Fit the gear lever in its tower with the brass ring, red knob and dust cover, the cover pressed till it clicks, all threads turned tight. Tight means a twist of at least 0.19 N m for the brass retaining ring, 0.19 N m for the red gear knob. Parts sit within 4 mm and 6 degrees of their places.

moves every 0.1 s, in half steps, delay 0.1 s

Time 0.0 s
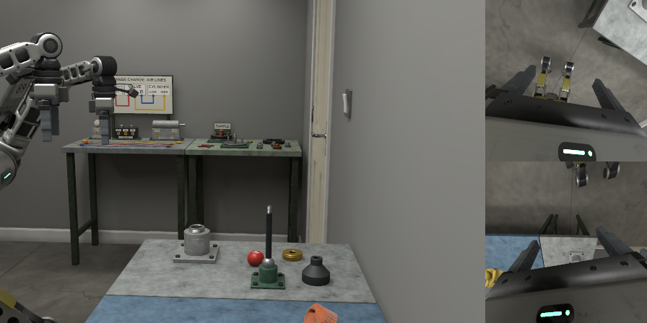C510 R383545561500600500480500598110e330520523 L398556629500600500520500402110e340519668

hold
B504500499
B513500498
B526500496
B538500494
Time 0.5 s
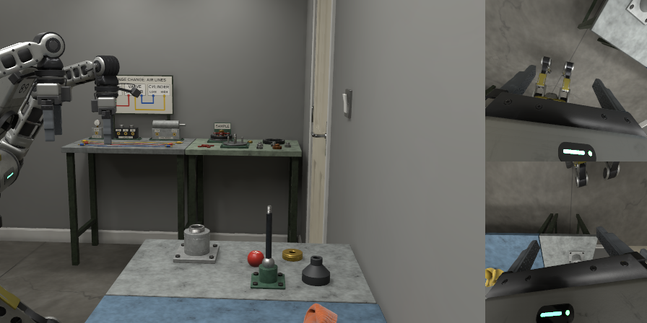C510 R387545562500600500481500598110e335520524 L403556630500600500520500402110e346519669

B548500492
B555499490
B560499490
B562499490
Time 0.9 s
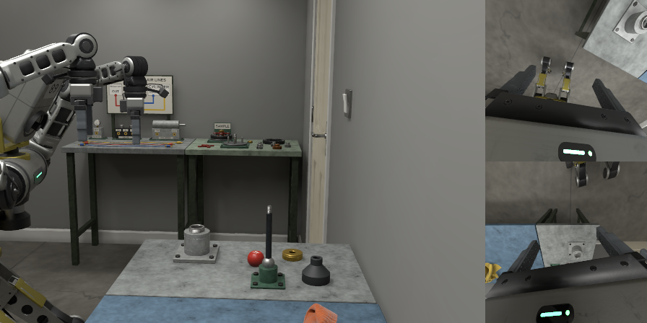C510 R413545564500600500484500599110e355520527 L431556631500600500516500401110e371519672

B560500490
B556500490
B550500491
B541499493
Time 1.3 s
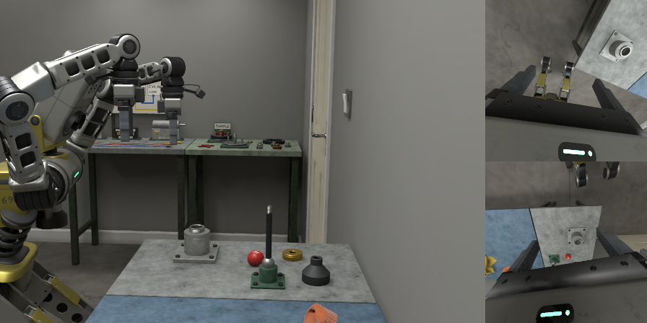C510 R433545566500600500486500599110e378520530 L453556632500600500514500401110e397519675

B530499495
B517500497
hold
hold
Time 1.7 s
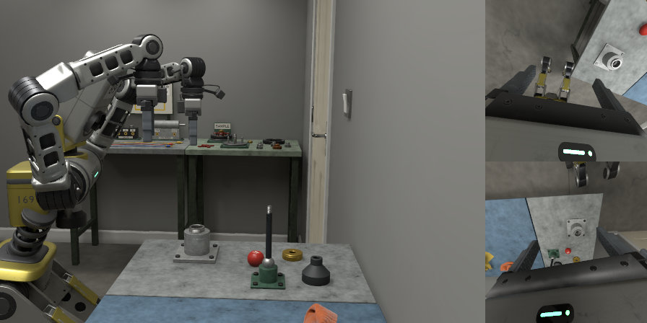C510 R441545566500600500487500599110e385520531 L462557632500600500513500401110e407519676

hold
hold
hold
hold
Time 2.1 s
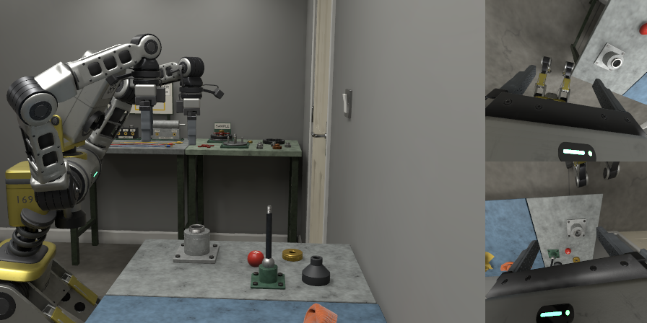C510 R441545566500600500487500599110e385520531 L461556632500600500513500401110e406519675

R522500485494506485500e504510485 L498500518
R550500464486514465494e499516478 L495500539e497496547
R576488429475522441500 L492500565e494494571
R592468396465526422494 L488500588e488496588
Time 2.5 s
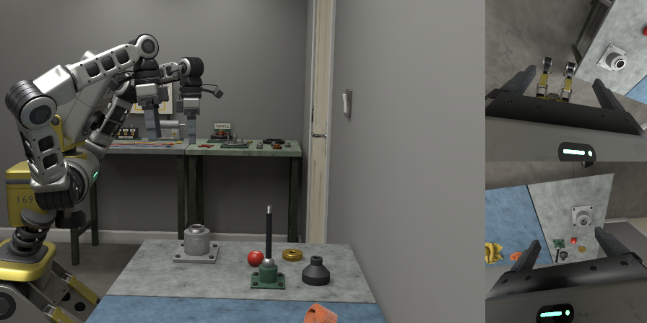C510 R453543554532593484503516599098e383523527 L460557643500600500513500401110e405518685

R584444373460524414500 L487498596
R564430363456520415492 L488500590
R536428361458514418500 L492500567
R509436372463510426493 L495498543
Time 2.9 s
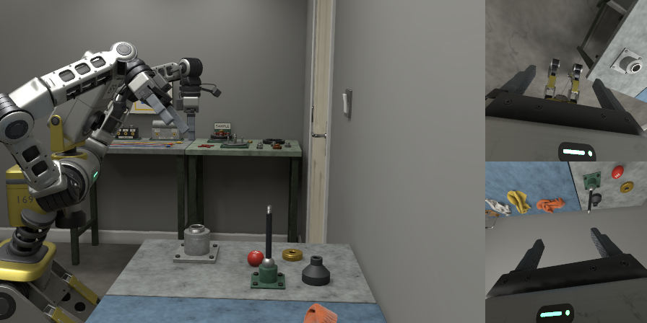C510 R465529525574549454532534588083e373533517 L458556660500600499513499401110e401518701

R493466404479506444500 L498498518
R487494439493500461500e497606442 L498500504
R484508452498498470500e520618445
R485516461503498475492e524606461
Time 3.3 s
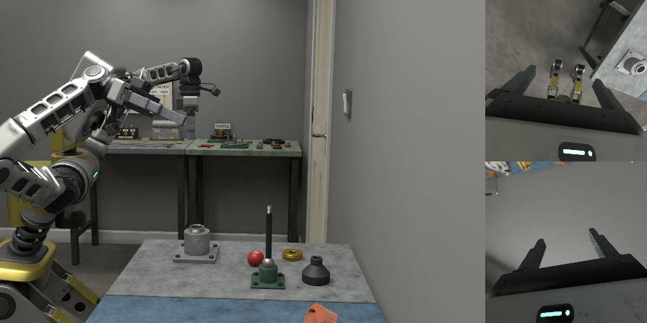C510 R462527512584524452541529586083e371558503 L457556662500600500513500401110e401518703

R491528479512498478500e502578480
R493536489516498482500e469550494
R490538487518496484500e440530505
R490544485524494485491e423520513 L500500500
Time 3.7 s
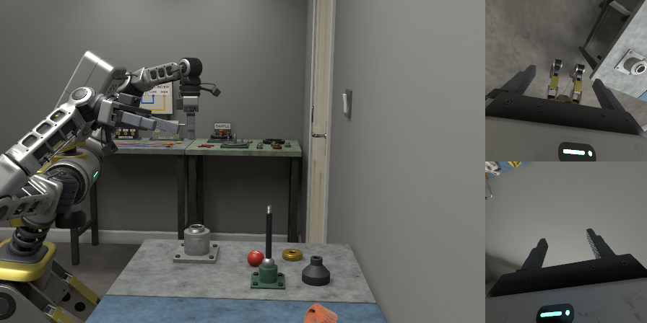C510 R460534508588516456542513590075e365570501 L457556662500600500513500401110e401518703

R495576495546492480500e422530519
R501608508574490475493
R509622525592490475500
R519622542602492480493
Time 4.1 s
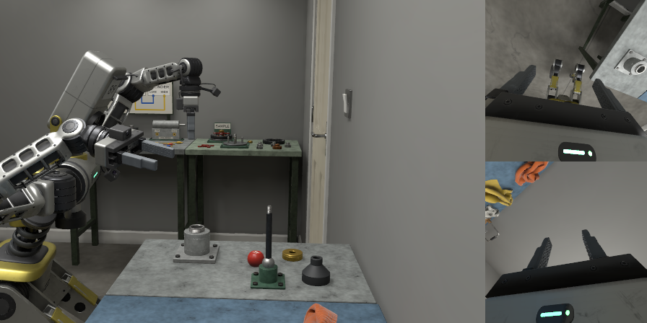C510 R461554510594518471534461586059e349580505 L457556662500600500513500401110e401519703

R527612555605494490500
R531600561606498495493e511534495
R534592568607502503500e533526488
R537586572608504511497e545516485
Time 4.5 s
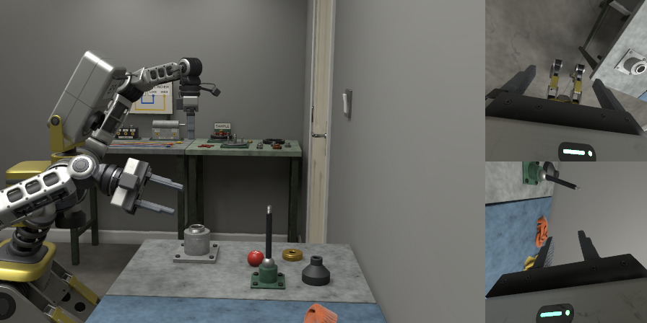C510 R467577523596528492529409530045e351587505 L457556662500600500513500401110e401518703

R539580576605510518500e558504481
R541574578602516524500e570500478
R543568575599522533500
R547564571595530541500
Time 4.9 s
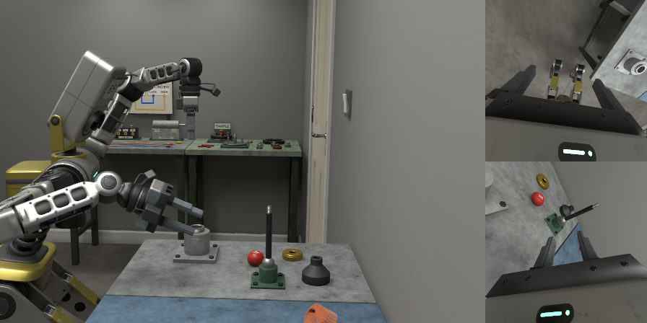C510 R477594540589544510544422455042e367587500 L457556662500600500513500401110e401519703

R552558562586542546500
R554550550576554549500
R562530527561570543500
R567508504548584535500
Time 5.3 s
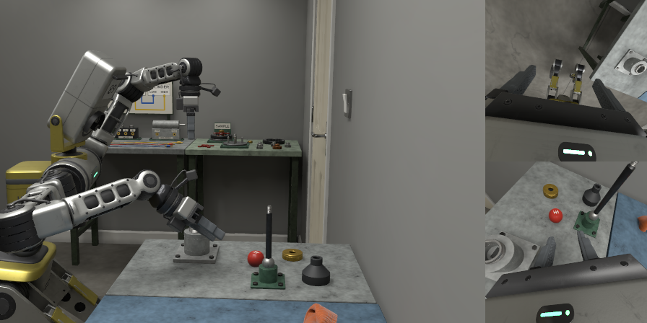C510 R489604551574567509531478408042e394580500 L457556662500600500513500401110e401518703

R566478478535590520500e615464537
R562454458521590508500e598458543
R549442456512576497500
R534444464505558489500
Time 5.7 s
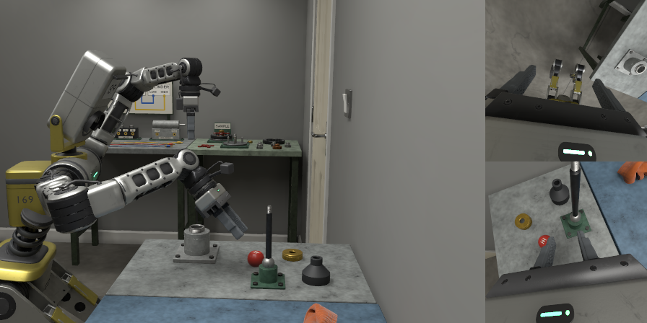C510 R502596544564574477469497405042e416572509 L457556662500600500513500401110e401519703

R519462476503534490500
R509480487501516494500
R503492494
hold
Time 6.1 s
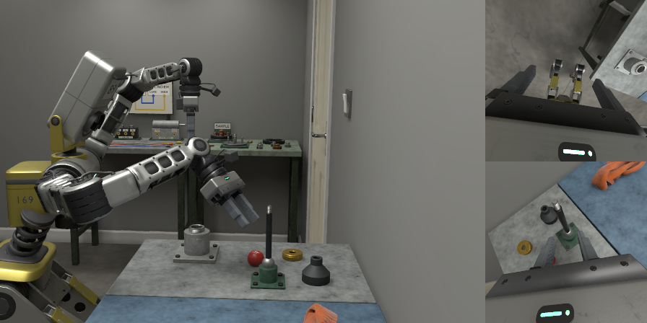C510 R505591540563571467453501412042e419570511 L457556662500600500513500401110e401519703

hold
R513516492
R527530487
R540530479
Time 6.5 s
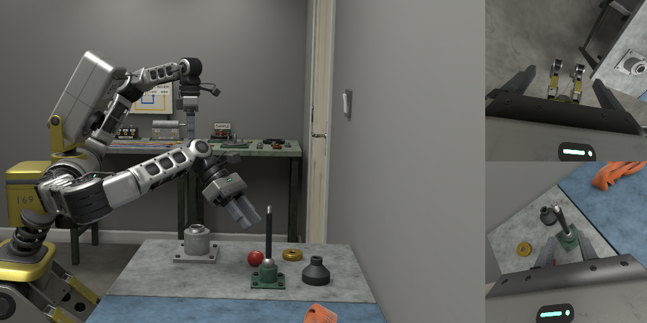C510 R508594539563571467453501412042e420571511 L457556662500600500513500401110e401519703

R546522476
R540514479
R530506484
R517498492
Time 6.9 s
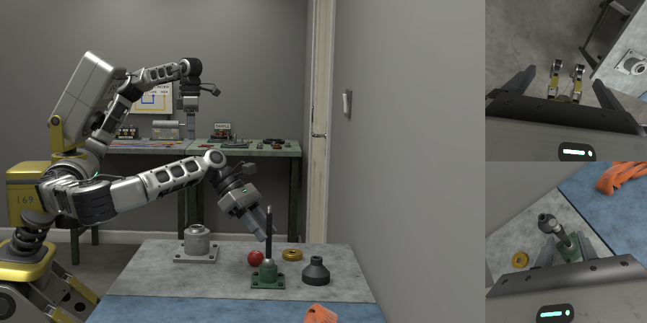C510 R517597534563571467454500411042e423572513 L457556662500600500513500401110e401519703

hold
hold
R500500500500500500460
R500500498500500500460
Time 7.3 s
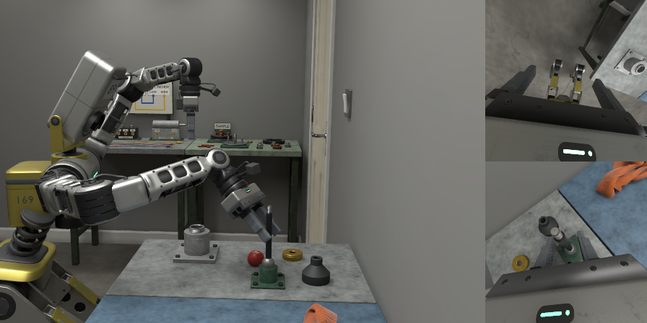C510 R517597534563571468454500411019e423572513 L457556662500600500513500401110e401519703

R500500500500500500466
hold
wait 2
R500482500
R500462500
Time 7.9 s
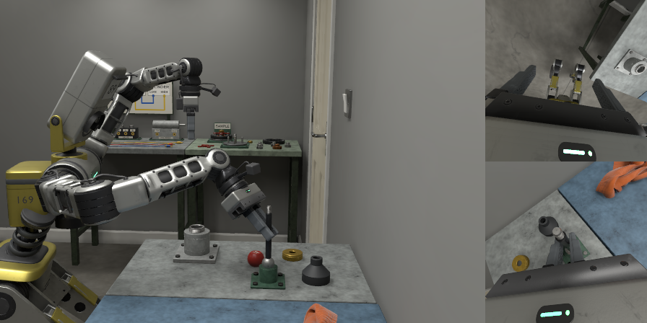C510 R517596534562571468454500411013e424572514 L457556662500600500513500401110e401519703

R498440500
R494430501
R474430503
R449436508e481480490
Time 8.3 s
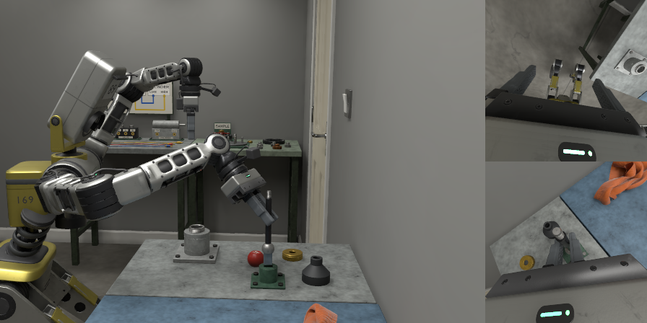C510 R516584534562571468454500411013e424568515 L457556662500600500513500401110e401519703

R418452520e467488480
R398470536e461492476
R393480551
R399484566
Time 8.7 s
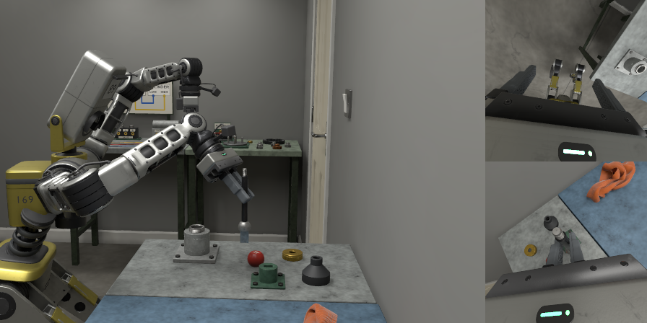C510 R497575540563571468454500411013e416566510 L457556662500600500513500401110e401518703

R411490581
R420494592
R436498602e529444539
R450504607e526422549
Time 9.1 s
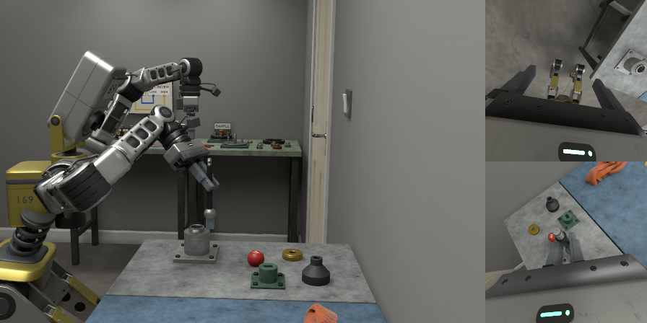C510 R478573558563571468454500411013e420559515 L457556662500600500513500401110e401519703

R466510589e518426550
R481516565e511442543
R492516535e503464526
R498510514500500500500e497482510
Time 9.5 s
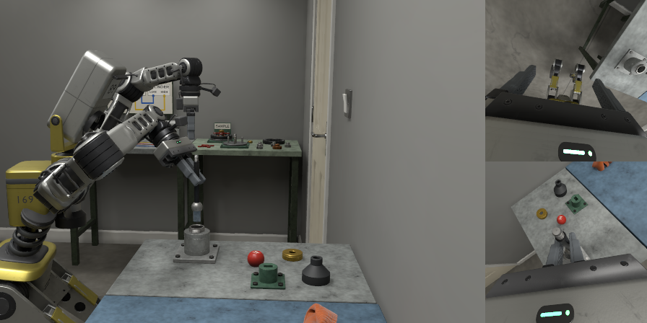C510 R472576576563571467453500411013e423546524 L457556662500600500513500401110e401518703

hold
hold
hold
R500512502500504500500e501492506
R500526504500508500500e501486512
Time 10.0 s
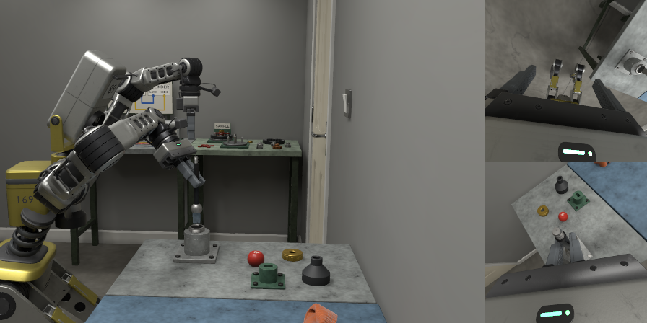C510 R472577576563571467453500412013e423545524 L457556662500600500513500401110e401518703

R498534504e503494508
R498536502e506506501
R500532500e506510499
R500528500e506508499
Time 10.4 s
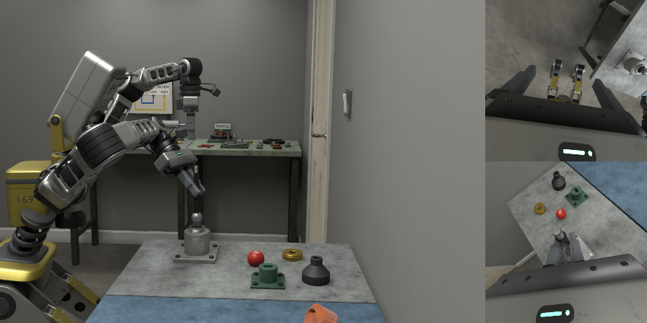C510 R472585577561571465451500413013e424545525 L457556662500600500513500401110e401518703

R498528500
R498534500500500502500
R500526500
R500516500
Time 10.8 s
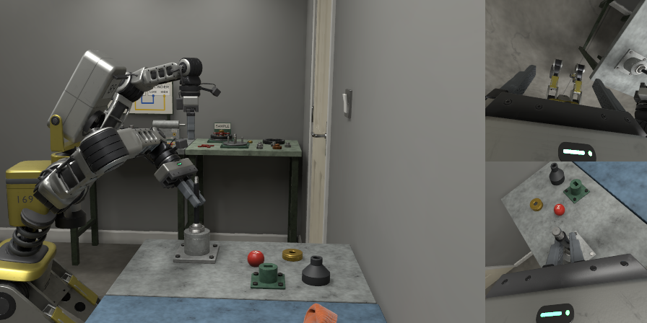C510 R472592577561571465450500413013e425547525 L457556662500600500513500401110e401518703

R498508500
hold
hold
R500500500
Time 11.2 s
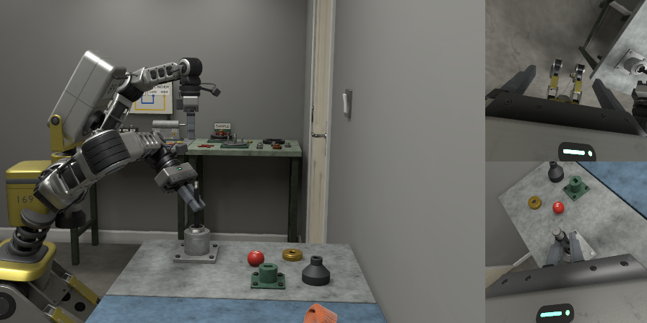C510 R472593577561571465450500413013e426547525 L457556662500600500513500401110e401518703

R500502500500500500522
hold
hold
hold
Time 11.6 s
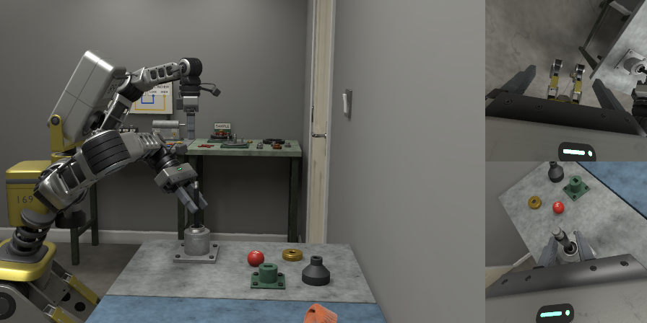C510 R472593577561571465450500413035e426547525 L457556662500600500513500401110e401518703

R498498500
R487492508
R470482520500500500508
R452466540500494502500e489454527
R446454557500490504509e482436538
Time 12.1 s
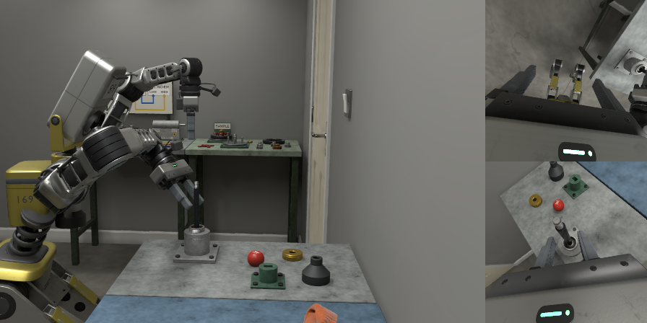C510 R466589581562571466452500412043e425542528 L457556662500600500513500401110e401518703

R480446567502484504500e491450541
R526448569503476506509e506474536
R570466550503474508500e520504516
R600488524503474508508e524526499
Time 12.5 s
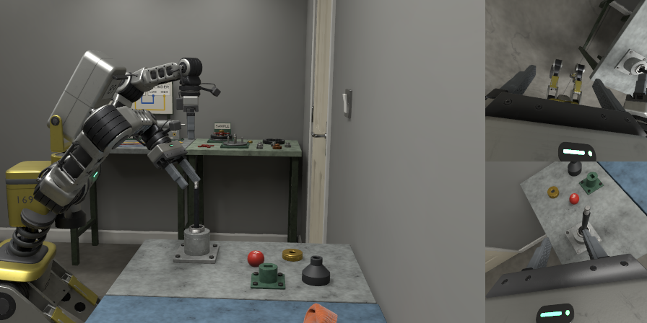C510 R469578595563574477466499406061e426536536 L457556662500600500513500401110e401518703

R613508501503474508500e522538485
R613520487503474506509e520542480
R610530475503472506500
R607536467501472506500
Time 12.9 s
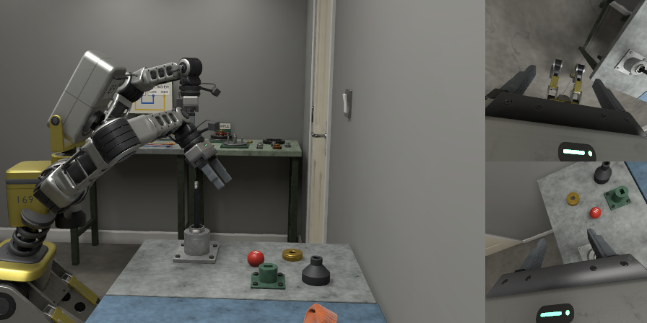C510 R497583592561579493489500401078e430545533 L457556662500600500513500401110e401518703

R602544460501474506500
R596550456500474504500
R591558453500474504500
R587564451499474506500
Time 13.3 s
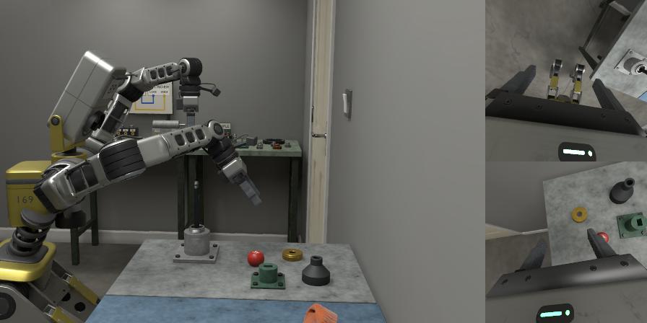C510 R515592585558581504506500400078e434555530 L457556662500600500513500401110e401518703

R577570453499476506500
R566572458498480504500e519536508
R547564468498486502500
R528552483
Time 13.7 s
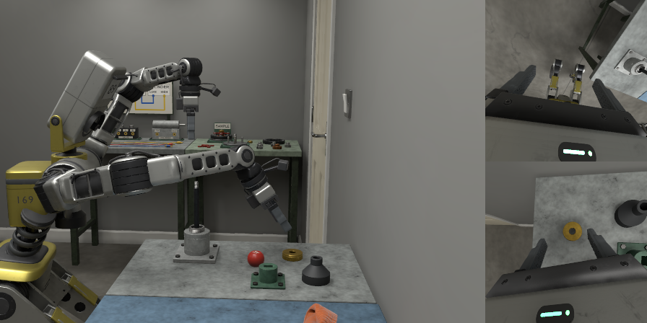C510 R529606576553584512521500402078e439563532 L457556662500600500513500401110e401519703

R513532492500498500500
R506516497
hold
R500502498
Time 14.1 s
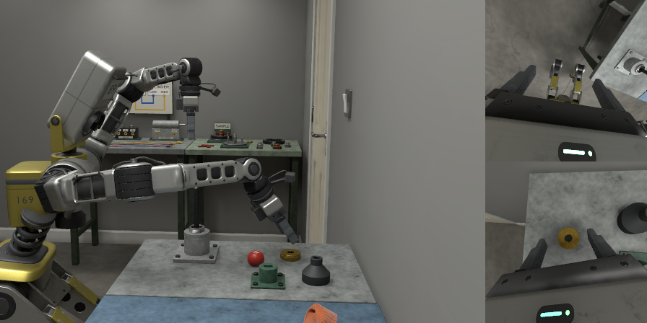C510 R531611576553584512522500403078e440565532 L457556662500600500513500401110e401519703

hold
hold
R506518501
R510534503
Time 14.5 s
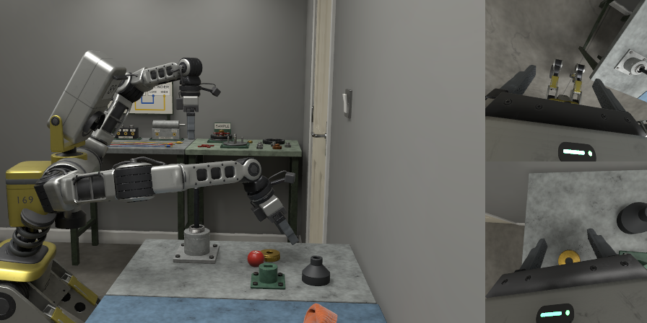C510 R532612575553584512522500402078e440566532 L457556662500600500513500401110e401519703

R508542501
R504540500
R502536500
R500528500500500500460
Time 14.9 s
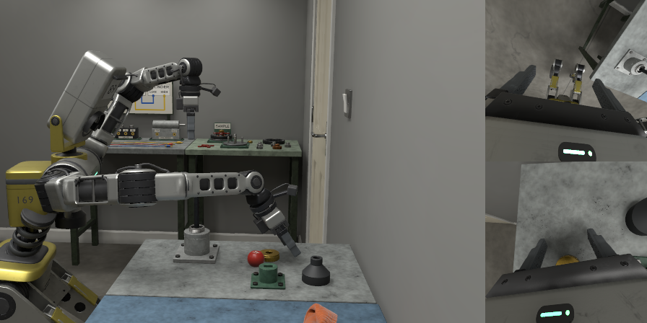C510 R533621576553584512522500402078e441569533 L457556662500600500513500401110e401519703

R500514502500496500460
R500504500500494500460
R500500500500496500462
hold
